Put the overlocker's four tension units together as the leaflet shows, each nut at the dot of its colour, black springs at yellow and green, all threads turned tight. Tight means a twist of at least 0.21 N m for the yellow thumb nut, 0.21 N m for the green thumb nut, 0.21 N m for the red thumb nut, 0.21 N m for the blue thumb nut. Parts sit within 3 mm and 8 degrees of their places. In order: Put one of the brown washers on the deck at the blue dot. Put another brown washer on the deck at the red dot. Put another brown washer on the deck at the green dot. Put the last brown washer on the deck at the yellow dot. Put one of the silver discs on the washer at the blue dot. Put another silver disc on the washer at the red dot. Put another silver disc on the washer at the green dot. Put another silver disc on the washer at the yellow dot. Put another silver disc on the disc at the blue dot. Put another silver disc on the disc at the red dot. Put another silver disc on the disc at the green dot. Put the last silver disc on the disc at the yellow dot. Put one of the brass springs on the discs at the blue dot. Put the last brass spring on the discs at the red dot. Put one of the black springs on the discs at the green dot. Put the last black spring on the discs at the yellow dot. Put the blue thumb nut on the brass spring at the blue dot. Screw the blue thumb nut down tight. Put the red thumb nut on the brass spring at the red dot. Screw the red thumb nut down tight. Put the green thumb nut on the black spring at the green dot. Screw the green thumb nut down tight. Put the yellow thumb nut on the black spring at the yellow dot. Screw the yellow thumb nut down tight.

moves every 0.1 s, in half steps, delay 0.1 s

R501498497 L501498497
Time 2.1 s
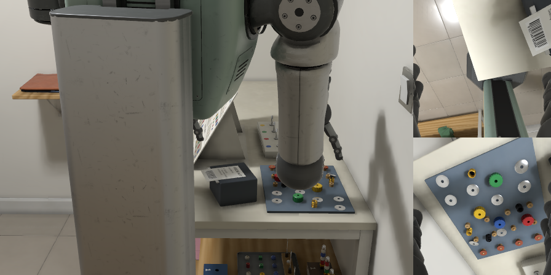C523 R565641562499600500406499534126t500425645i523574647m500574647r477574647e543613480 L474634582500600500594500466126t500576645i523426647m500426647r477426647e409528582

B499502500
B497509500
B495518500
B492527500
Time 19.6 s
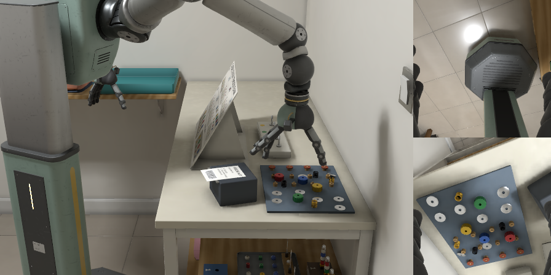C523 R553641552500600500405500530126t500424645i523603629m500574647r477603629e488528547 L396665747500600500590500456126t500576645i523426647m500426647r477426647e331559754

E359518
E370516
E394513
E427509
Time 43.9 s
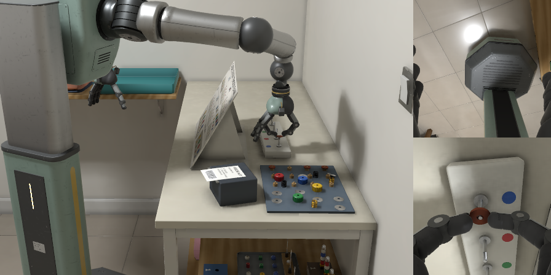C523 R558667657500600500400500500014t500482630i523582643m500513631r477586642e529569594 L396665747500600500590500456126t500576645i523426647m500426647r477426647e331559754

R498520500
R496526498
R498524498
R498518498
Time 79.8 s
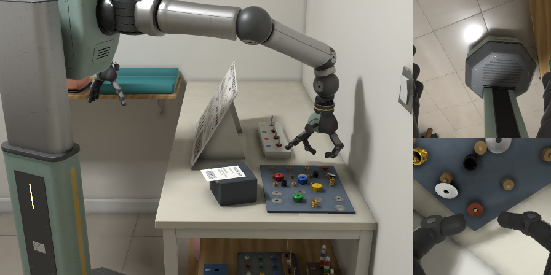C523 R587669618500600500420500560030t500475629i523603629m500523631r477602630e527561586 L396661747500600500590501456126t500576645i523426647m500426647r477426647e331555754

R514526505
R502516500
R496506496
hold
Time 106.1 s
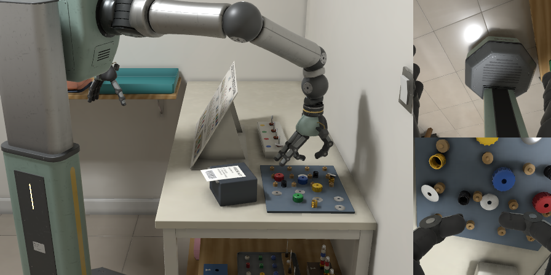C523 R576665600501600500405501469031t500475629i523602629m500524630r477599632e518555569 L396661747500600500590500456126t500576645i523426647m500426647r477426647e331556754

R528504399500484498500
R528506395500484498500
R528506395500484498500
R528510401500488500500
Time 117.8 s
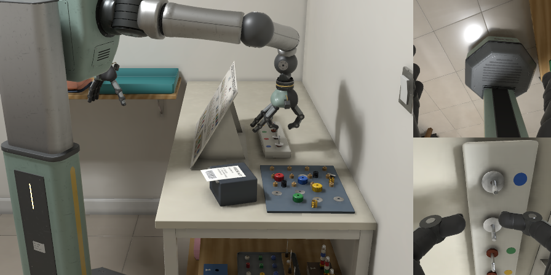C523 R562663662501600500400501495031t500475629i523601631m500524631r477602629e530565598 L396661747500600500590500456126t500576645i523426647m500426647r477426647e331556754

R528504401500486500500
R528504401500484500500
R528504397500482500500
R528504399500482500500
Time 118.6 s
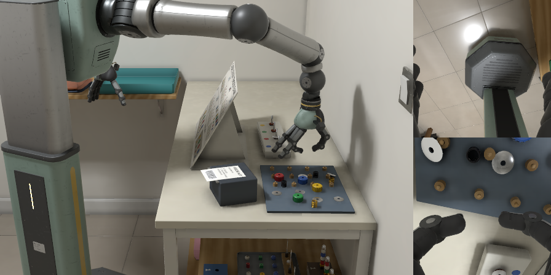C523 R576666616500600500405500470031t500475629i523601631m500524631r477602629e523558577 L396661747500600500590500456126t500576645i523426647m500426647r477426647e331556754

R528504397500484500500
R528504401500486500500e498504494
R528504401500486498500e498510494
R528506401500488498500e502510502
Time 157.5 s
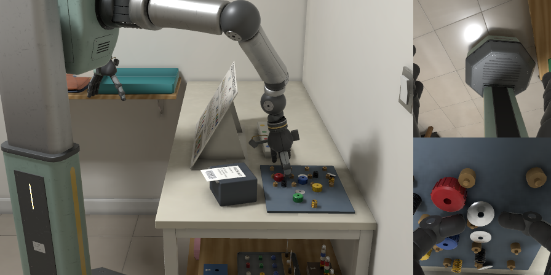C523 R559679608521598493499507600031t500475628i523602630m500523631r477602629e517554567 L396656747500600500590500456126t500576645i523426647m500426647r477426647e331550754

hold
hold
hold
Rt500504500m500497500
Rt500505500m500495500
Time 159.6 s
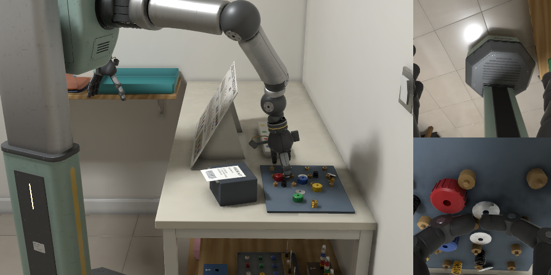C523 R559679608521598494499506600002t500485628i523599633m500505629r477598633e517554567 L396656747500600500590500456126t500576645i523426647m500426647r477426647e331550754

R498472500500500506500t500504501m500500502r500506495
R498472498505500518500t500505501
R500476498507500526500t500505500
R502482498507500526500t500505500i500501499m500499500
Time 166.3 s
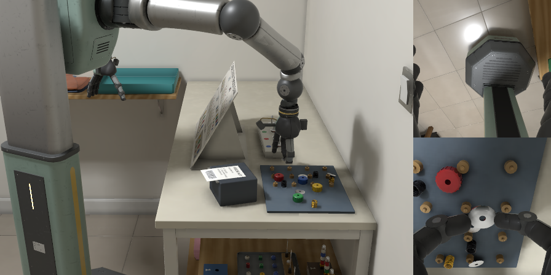C523 R558669612500600500492500600021t500480629i523583643m500519630r477592638e517554567 L396656747500600500590500456126t500576645i523426647m500426647r477426647e331550754

R499490530500464500500
R497492526500464500500
R497492526500464500500
R497492524500464500500
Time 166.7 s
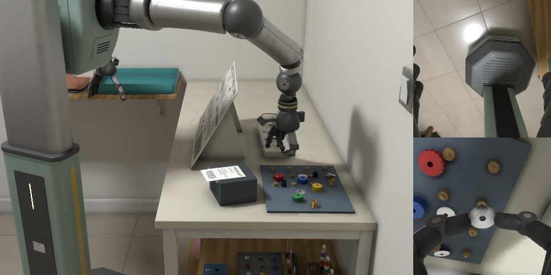C523 R558667620500600500465500594021t500480629i523583643m500519630r477592638e519554570 L396656747500600500590500456126t500576645i523426647m500426647r477426647e331550754

R499492526500464500500
R497492526500464500500
R497494524500464498500
R499494522500464498500
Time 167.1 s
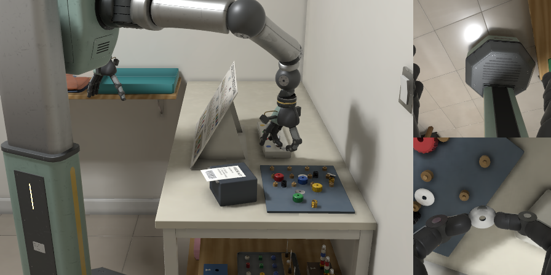C523 R558665625500600500441500581021t500480629i523583643m500519630r477592638e521554574 L396656747500600500590500456126t500576645i523426647m500426647r477426647e331550754

R497492522500464500500
R497492522500464500500
R499494524500464500500
R499494524500464500500
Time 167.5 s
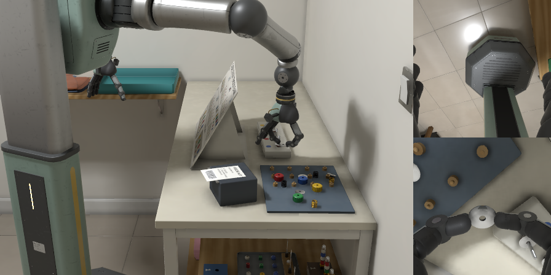C523 R558664630500600500421500562021t500480629i523583643m500519630r477592638e523554576 L396656747500600500590500456126t500576645i523426647m500426647r477426647e331550754

R497492524500464500500
R497492526500464500500
R497492528500464500500
R497492528500464498500
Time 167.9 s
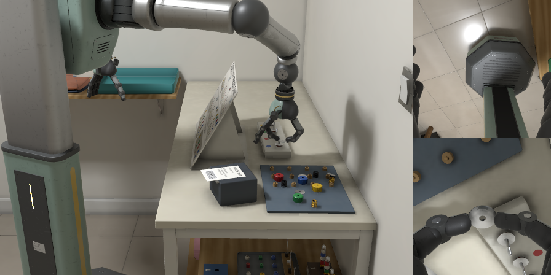C523 R558663636500600500407500538021t500480629i523583643m500519630r477592638e525555580 L396656747500600500590500456126t500576645i523426647m500426647r477426647e331550754

R497492530500464498500
R497492534500466500500
R498490542500470500500
R498492552500476500500
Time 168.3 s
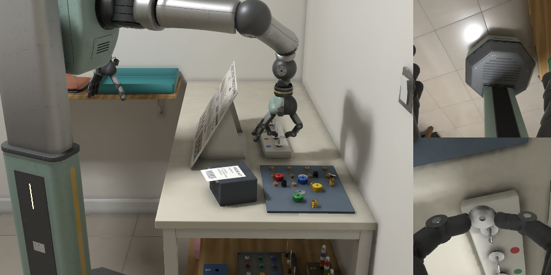C523 R558662643500600500401500511021t500480629i523583643m500519630r477592638e526556585 L396656747500600500590500456126t500576645i523426647m500426647r477426647e331550754

R498498558500486500500e518504553
R498506558e516500557
R499512536e510504542
R498518510
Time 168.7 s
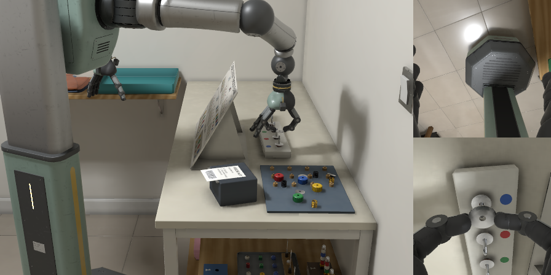C523 R558662655500600500400500500021t500480629i523583643m500519630r477592638e530557595 L396656747500600500590500456126t500576645i523426647m500426647r477426647e331550754

hold
R496502498
R496498498
hold
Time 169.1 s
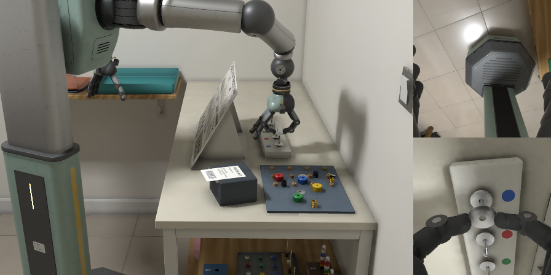C523 R559665657500600500400500500021t500480629i523583643m500519630r477592638e530558597 L396656747500600500590500456126t500576645i523426647m500426647r477426647e331550754

R498498500
R500500500
R500504502
R498506500
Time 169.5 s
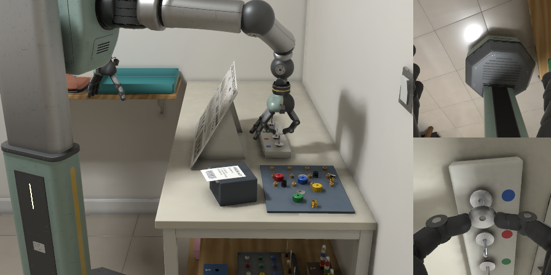C523 R559665657500600500400500500021t500480629i523583643m500519630r477592638e530558598 L396656747500600500590500456126t500576645i523426647m500426647r477426647e331550754

R498504500
R498502498
R498502500
R498504500
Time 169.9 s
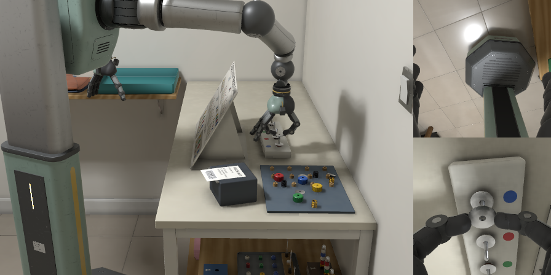C523 R559667657500600500400500500021t500480629i523583643m500519630r477592638e530558598 L396656747500600500590500456126t500576645i523426647m500426647r477426647e331550754

R498504500
hold
hold
hold
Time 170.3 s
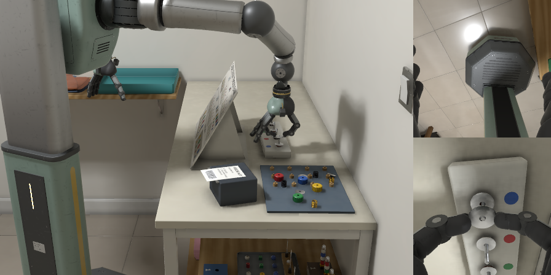C523 R559668657500600500400500500021t500480629i523583643m500519630r477592638e530559599 L396656747500600500590500456126t500576645i523426647m500426647r477426647e331550754

R496506498
R498516498
R498520498
R498518500
R498514498
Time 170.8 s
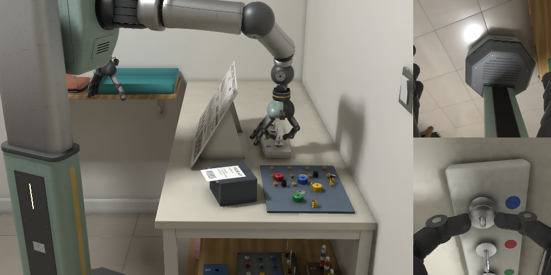C523 R559671657500600500400500500021t500480629i523583643m500519630r477592638e530560600 L396656747500600500590500456126t500576645i523426647m500426647r477426647e331550754

R498510498m500497499
Rt500501500m500499500
Rt500499500m500501500
hold
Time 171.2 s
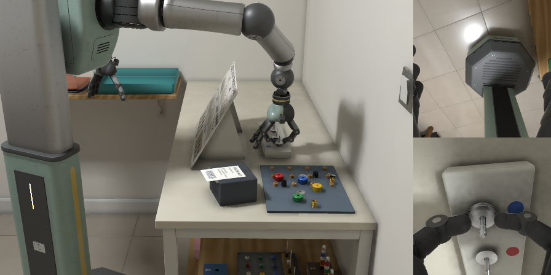C523 R559674657500600500400500500021t500480629i523583643m500519631r477592638e530560601 L396656747500600500590500456126t500576645i523426647m500426647r477426647e331550754

Rt500498500m500501500
Rt500495500i500508495m500504500r500504497
Ri500513492r500507495
Ri500513491r500509493
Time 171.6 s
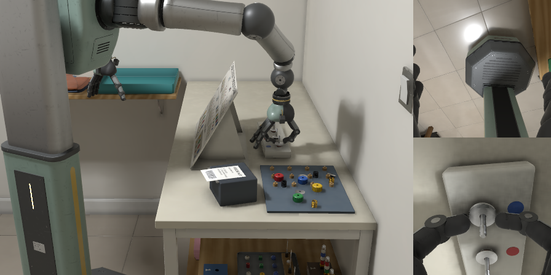C523 R559674657500600500400500500024t500479629i523584643m500521631r477592638e530560601 L396656747500600500590500456126t500576645i523426647m500426647r477426647e331550754

Ri500512491r500505496
Ri500509493r500504497
Rr500504496
hold
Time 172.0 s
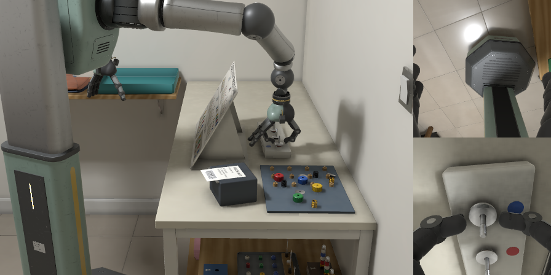C523 R559674657500600500400500500030t500475629i523597633m500523631r477599633e530560601 L396656747500600500590500456126t500576645i523426647m500426647r477426647e331550754

Ri500501499r500504496
hold
Rr500504496
R496496500i500502498
R496486500
R498472498500502500500
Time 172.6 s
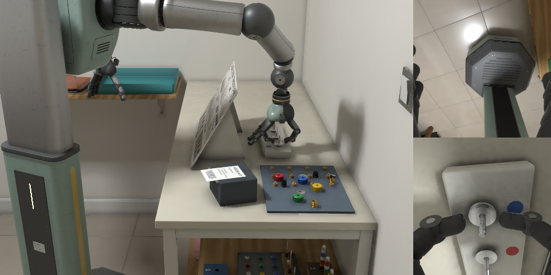C523 R559673657500600500400500500031t500475629i523601631m500524631r477599632e530560601 L396656747500600500590500456126t500576645i523426647m500426647r477426647e331550754

R498450488500512500500
R499436474500528500500
R500448450500552500500r500504496
R501476430500574500500
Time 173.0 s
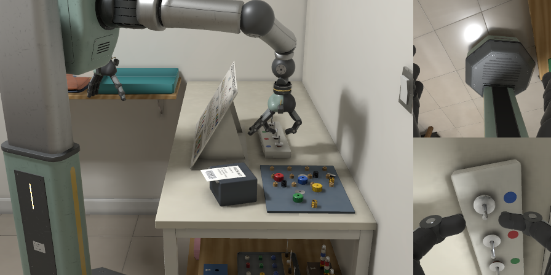C523 R559664654500600500401500510031t500475629i523601631m500524631r477599633e529558595 L396656747500600500590500456126t500576645i523426647m500426647r477426647e331550754

R503494426500584500500
R503500432500586500500
R504502440500586500500r500504496
R502504444500586500500
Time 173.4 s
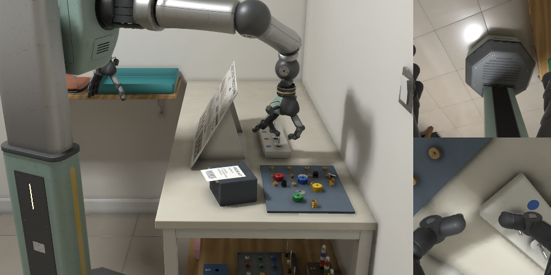C523 R560662638500600500428500570031t500475629i523601631m500524631r477598633e526556583 L396656747500600500590500456126t500576645i523426647m500426647r477426647e331550754

R502504444500586500500
R502502444500586500500
R500502448500586500500r500504496
R500504448500586500500e485502471 Le502500502
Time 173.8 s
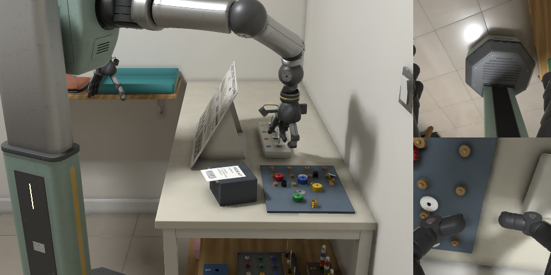C523 R561663626500600500485500599031t500475629i523601631m500524631r477598633e522554575 L396656747500600500590500456126t500576645i523426647m500426647r477426647e331550754

R502504448500586500500e485504473
R502502448500586500500e483502473 Le502500502
R502502448500586500500r500504496
R502504446500586498500
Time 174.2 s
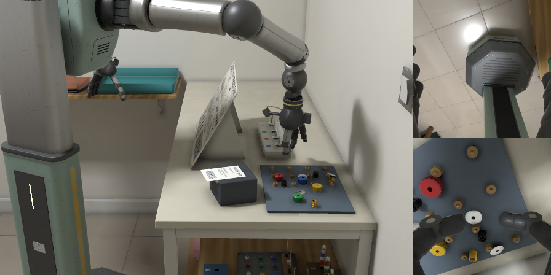C523 R562664616500600500541500591031t500475629i523601631m500524631r477598633e518554569 L396656747500600500590500456126t500576645i523426647m500426647r477426647e331550754

R500504446500584500500
R500504444500586500500e481504475 Le502500502
R502502442500586500500r500504496e481510475
R503504436500586500500
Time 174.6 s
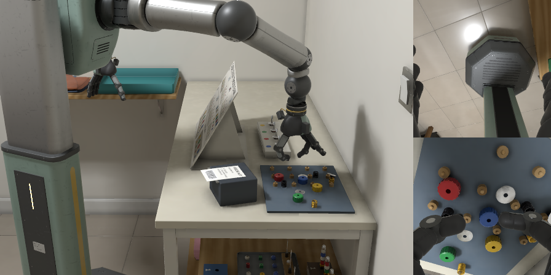C523 R563666603500600500591500541031t500475629i523601631m500524631r477598634e514554563 L396656747500600500590500456126t500576645i523426647m500426647r477426647e331550754

R503506428500586500500
R503510424500584500500
R501522428500566498500
R501534438500542498500r500504496
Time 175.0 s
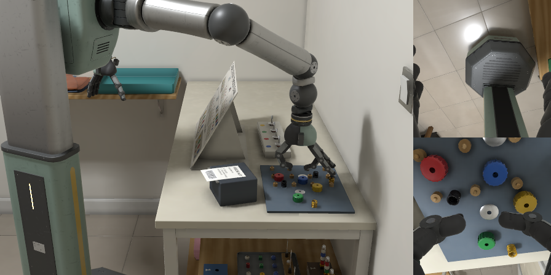C523 R564668588500600500598500480031t500475629i523601631m500524631r477597634e510555557 L396656747500600500590500456126t500576645i523426647m500426647r477426647e331550754

R501534464500520500500
R499528486e504514508
R498514500e504510506
Rr500504497
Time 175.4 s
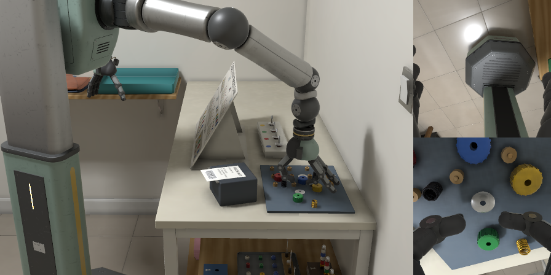C523 R565675581500600500594500467031t500475629i523601631m500524631r477597634e509557557 L396656747500600500590500456126t500576645i523426647m500426647r477426647e331550754

hold
hold
R498510500r500504496
R500522500
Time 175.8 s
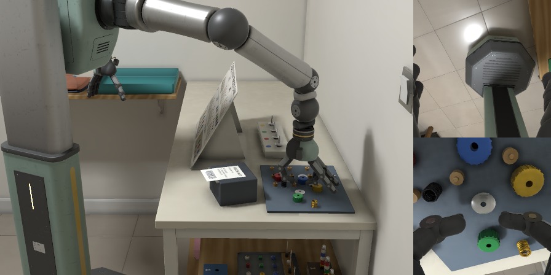C523 R565675581500600500594500467031t500475629i523601631m500524631r477599632e509558557 L396656747500600500590500456126t500576645i523426647m500426647r477426647e331550754

R500524502r500504497
R498522500
R498516498
R498510498r500501499
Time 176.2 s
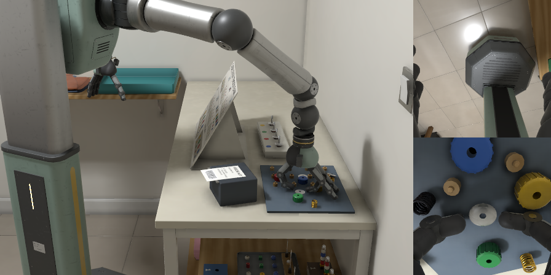C523 R565681581500600499594500467031t500475629i523601631m500524631r477602630e512559560 L396656747500600500590500456126t500576645i523426647m500426647r477426647e331550754

R496504498
R496502500i500501499
Ri500502498
hold
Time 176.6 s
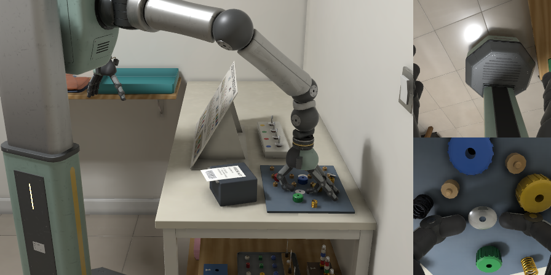C523 R565682581500600500594500467031t500475628i523601630m500524630r477602629e513559561 L396656747500600500590500456126t500576645i523426647m500426647r477426647e331550754

hold
Rt500503501m500497501
Rt500504501i500501499m500496501
hold
Rt500504500m500495500
Rm500495500
